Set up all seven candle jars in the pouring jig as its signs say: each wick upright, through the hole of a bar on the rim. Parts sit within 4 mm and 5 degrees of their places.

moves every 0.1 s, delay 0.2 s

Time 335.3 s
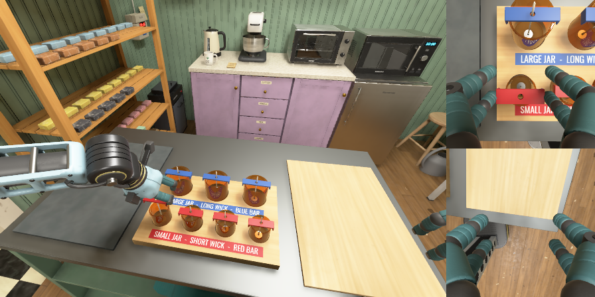C538 R592579291500598521600500500076t519454631i519546631m481546631r481453631e622547213 L456606338507590543598500483056t519537631i519464631m481462631r481538631e389542274

L500507499m500516498e500500501
L500510499e500504502
L499512499r500484498e500504502
L499512499
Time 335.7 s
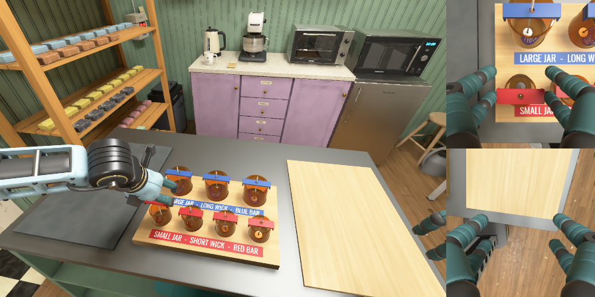C538 R592579291500598521600500500076t519454631i519546631m481546631r481453631e622547213 L456609338507590543598500482056t519537631i519464631m481462631r481538631e389542275

L499511499
L500509499m500517497
L500509499r500484497
L500507499r500483497
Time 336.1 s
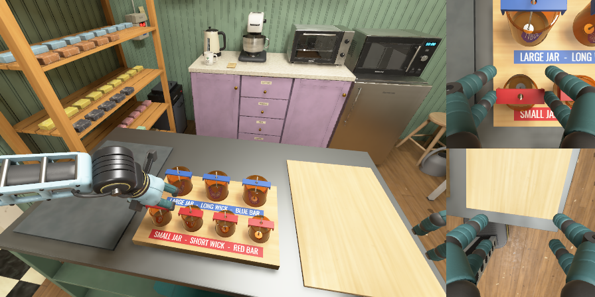C538 R592579291500598521600500500076t519454631i519546631m481546631r481453631e622547213 L456613338507590543598500483056t519537631i519464631m481462631r481538631e389544275

hold
L499501499
hold
Lm500518497r500482497
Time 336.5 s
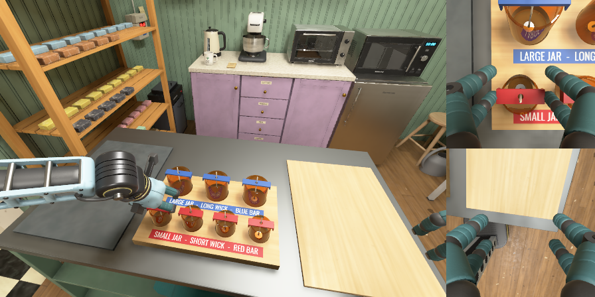C538 R592579291500598521600500500076t519454631i519546631m481546631r481453631e622547213 L456615338507590543598500483056t519537631i519464631m481462631r481538631e389544276

hold
Lt500511500i500489500m500507500r500493500
Lm500505500r500495500
Lt500508500m500503501r500497501
Lm500502501r500498501
Lm500501500r500499500
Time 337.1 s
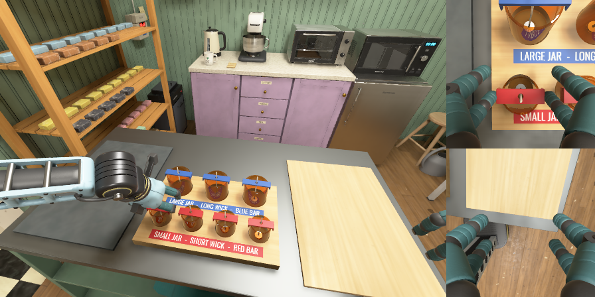C538 R592579291500598521600500500076t519454631i519546631m481546631r481453631e622547213 L456615338507590543598500483076t519546631i519455631m481461631r481539631e389544276

Lm500499500r500501500
Lm500498500r500502500
Lm500496500r500503500
Lm500495500r500505500
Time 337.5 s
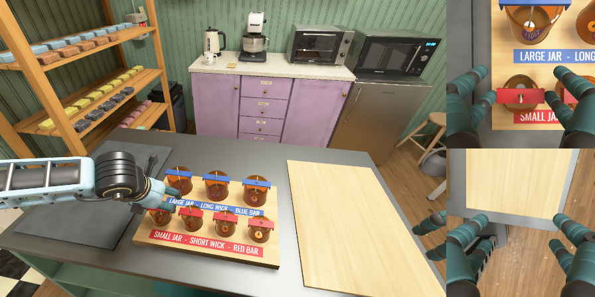C538 R592579291500598521600500500076t519454631i519546631m481546631r481453631e622547213 L456615338507590543598500483077t519547631i519453631m481460632r481540632e389544276

Lm500494499r500506499
hold
hold
L498491499
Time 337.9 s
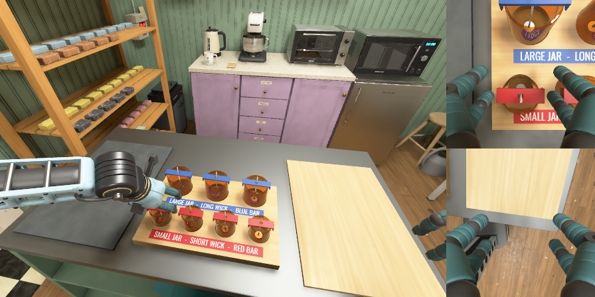C538 R592579291500598521600500500076t519454631i519546631m481546631r481453631e622547213 L456615338507590543598500483077t519547631i519453631m481454631r481545631e389544276

L495481499r500501500
L486469501499500500500
L476463503498500500500
L464462505497500500500
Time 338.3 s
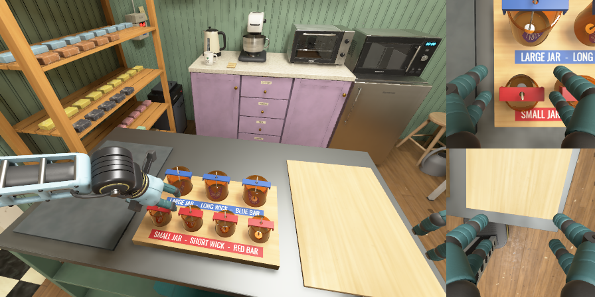C538 R592579291500598521600500500076t519454631i519546631m481546631r481453631e622547213 L454610338507590543598500483077t519547631i519453631m481453631r481547631e388543274

L456463506496500501500
L449465507496500501500
L448467507496500501500e488496477
L449471507496500501500
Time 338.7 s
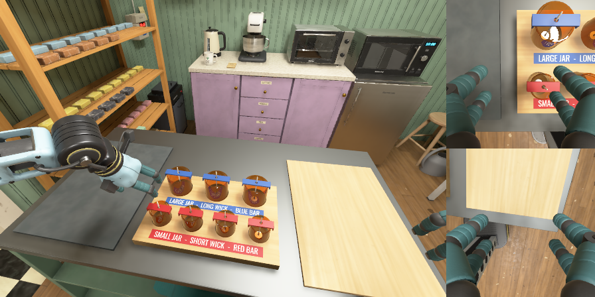C538 R592579291500598521600500500076t519454631i519546631m481546631r481453631e622547213 L441597340507592539598500482077t519547631i519453631m481453631r481547631e382542265

L453473506496500501500
L461478505
L470483504498499501500
L482491502
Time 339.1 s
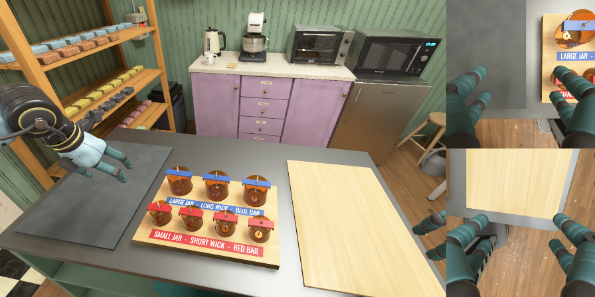C538 R592579291500598521600500500076t519454631i519546631m481546631r481453631e622547213 L423587343507594535598499482077t519547631i519453631m481453631r481547631e379541259

hold
L498498499
hold
L500499499
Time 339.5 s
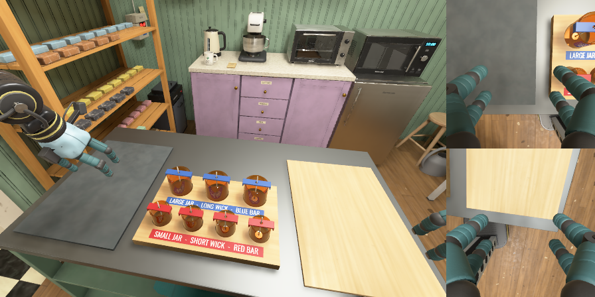C538 R592579291500598521600500500076t519454631i519546631m481546631r481453631e622547213 L420585343506594534598500483077t519547631i519453631m481453631r481547631e379541258

hold
hold
hold
hold
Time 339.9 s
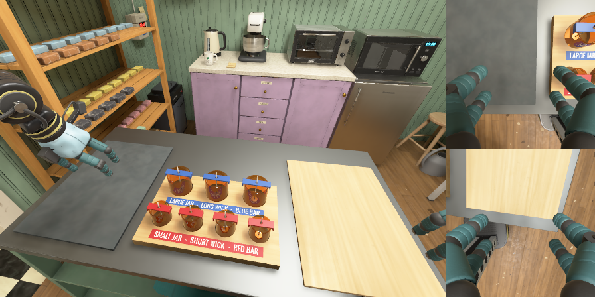C538 R592579291500598521600500500076t519454631i519546631m481546631r481453631e622547213 L420585343506594534599500483077t519547631i519453631m481453631r481547631e379541258

hold
hold
hold
hold
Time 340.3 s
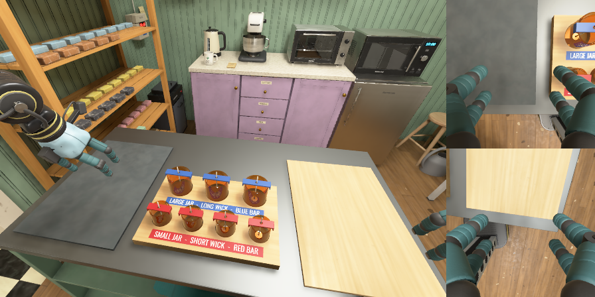C538 R592579291500598521600500500076t519454631i519546631m481546631r481453631e622547213 L420585343506594534599500483077t519547631i519453631m481453631r481547631e379541258

done
